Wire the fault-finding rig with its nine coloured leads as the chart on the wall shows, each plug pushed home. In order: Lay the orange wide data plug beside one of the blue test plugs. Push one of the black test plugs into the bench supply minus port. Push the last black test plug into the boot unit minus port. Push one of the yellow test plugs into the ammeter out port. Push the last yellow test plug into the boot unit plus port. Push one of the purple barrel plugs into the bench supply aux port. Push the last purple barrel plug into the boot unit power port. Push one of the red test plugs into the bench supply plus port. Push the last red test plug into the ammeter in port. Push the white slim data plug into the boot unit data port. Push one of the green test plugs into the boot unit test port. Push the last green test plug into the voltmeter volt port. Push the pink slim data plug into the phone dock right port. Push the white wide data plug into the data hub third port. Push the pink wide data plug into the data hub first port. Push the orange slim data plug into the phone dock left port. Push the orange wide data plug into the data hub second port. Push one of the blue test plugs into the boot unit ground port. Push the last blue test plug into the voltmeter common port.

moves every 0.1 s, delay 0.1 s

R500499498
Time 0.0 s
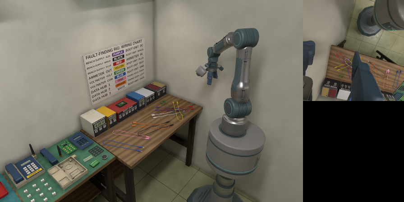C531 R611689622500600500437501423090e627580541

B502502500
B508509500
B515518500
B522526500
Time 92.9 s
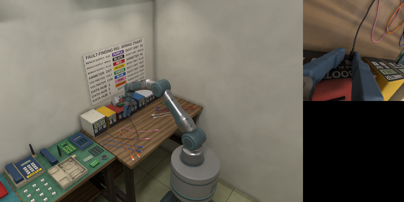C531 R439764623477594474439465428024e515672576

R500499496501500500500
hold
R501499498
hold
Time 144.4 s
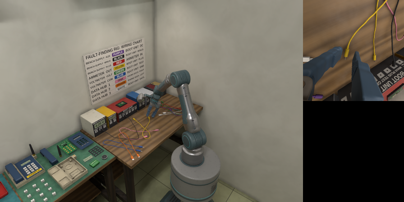C531 R488767630463593493409462485032e546651566

R504510497500496501500
R504513497500496501500
R502511497
R501510498
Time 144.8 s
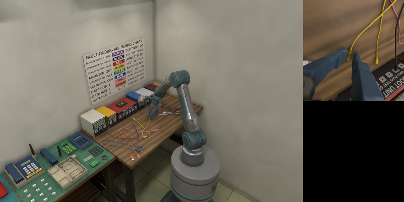C531 R490773629462592491410461481013e545652569

R500508499
R500506499
R500505498
hold
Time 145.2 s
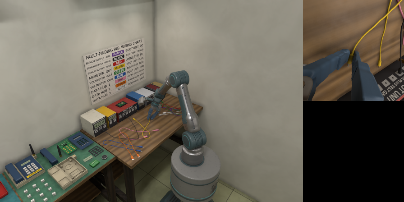C531 R490775629462592492410461481012e545653571

R499503498500499500497
hold
R499503498500500501500
R499502498500501501497
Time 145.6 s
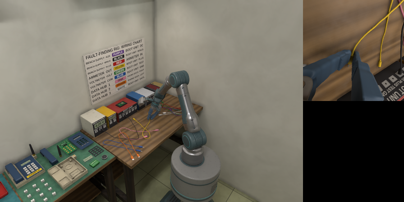C531 R490776629462592492410461480009e545653571

R499502498500500500500
hold
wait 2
R500499499
hold
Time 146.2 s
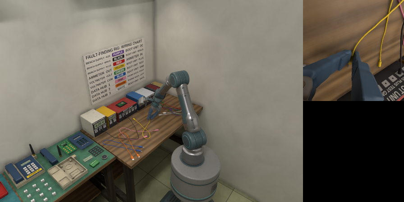C531 R490776629462592492410461480008e545653571

hold
hold
R500499498500500500504
hold
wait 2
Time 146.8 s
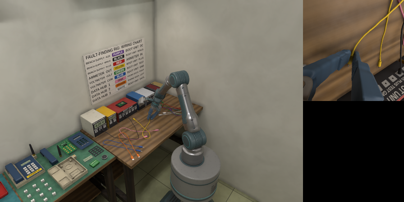C531 R490775629462592492410461480011e545653571

hold
R500501499
R500504498
R500505498500500500503
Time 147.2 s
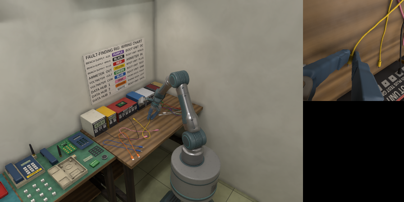C531 R490775629462592492410461480011e545653571

R499505498500500500503
R499504498499500500497
hold
hold
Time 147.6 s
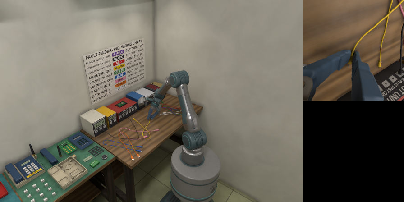C531 R490776629462592492410461480009e544654571

hold
R500504498500500500500
hold
hold
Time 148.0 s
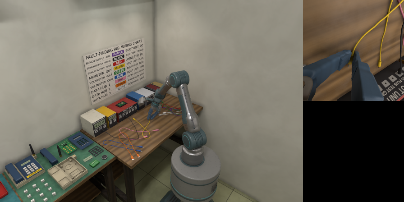C531 R490776629461592492410461480008e545654571

R499490498
R497474497
R489455492500497500500
R480448485500493499500
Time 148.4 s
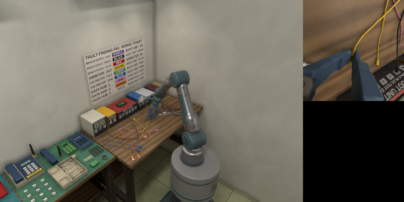C531 R489771629462592491410461480008e545652568

R468452478501488499500
R459461473501484499500
R453473469500482499500
R449484466500481499500
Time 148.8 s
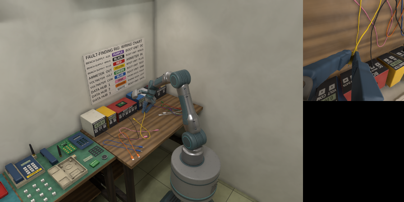C531 R474750619466593486415463463008e542648558

R447494465500481499500
R447502465500482500500
R448512466500482500500
R450519469500483500500
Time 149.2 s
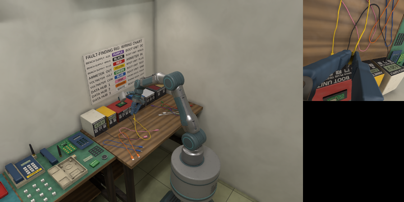C531 R455749607472594479426465443008e533651558

R452527478500487500500
R456531489500492501500
R466528500500496501500
R478520507
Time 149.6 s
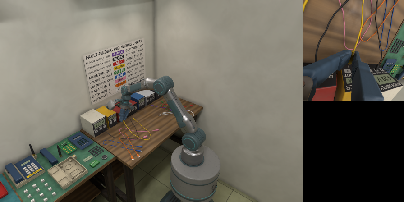C531 R434759597478594474438466429008e517661561

R490509507
R498502503
hold
hold
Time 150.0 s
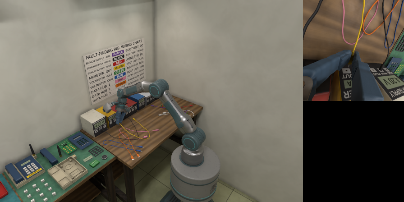C531 R428765599478594474439466429008e511666564

hold
hold
R501499501
R502499501
hold
